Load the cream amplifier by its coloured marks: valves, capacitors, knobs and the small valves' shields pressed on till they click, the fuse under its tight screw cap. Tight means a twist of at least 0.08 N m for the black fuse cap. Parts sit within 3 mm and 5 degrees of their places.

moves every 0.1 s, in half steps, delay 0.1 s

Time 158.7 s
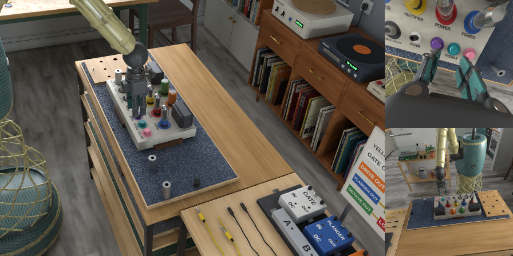C542 R464739532500600501544501410044e384590523

R538512405
R540510406
R540512404
R538512405
R537514408
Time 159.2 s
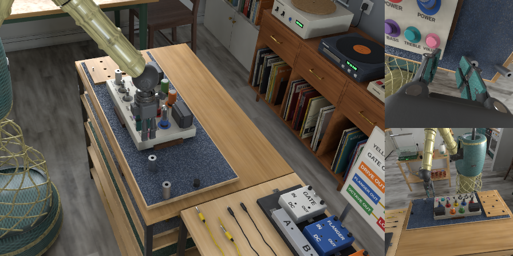C542 R475743505500600501544501410044e392596506

R531522422
R525532441
R513530470
R504524492
R499512503
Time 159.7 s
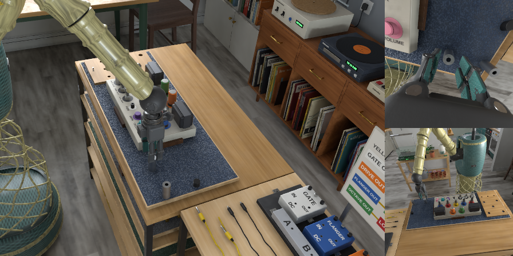C542 R482750489500600501544501410044e400603494

hold
hold
hold
R499508503
R499518504
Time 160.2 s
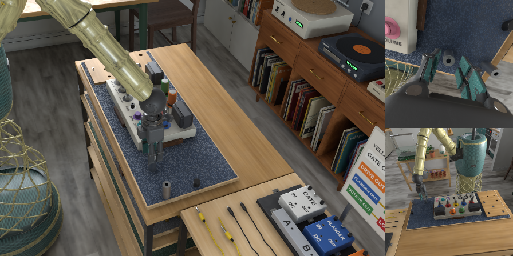C542 R482751489500600500544500410044e401604495

R499532503
R499542503
R501536502
R500522500
R498508501
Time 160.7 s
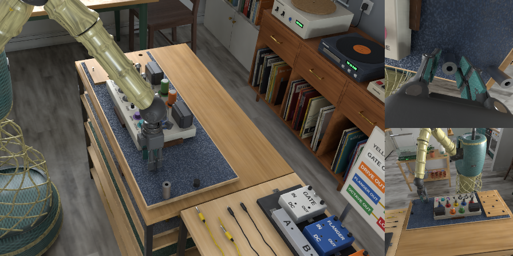C542 R482760490500600500544500410044e406608495

hold
hold
R501500502500500500468
hold
hold
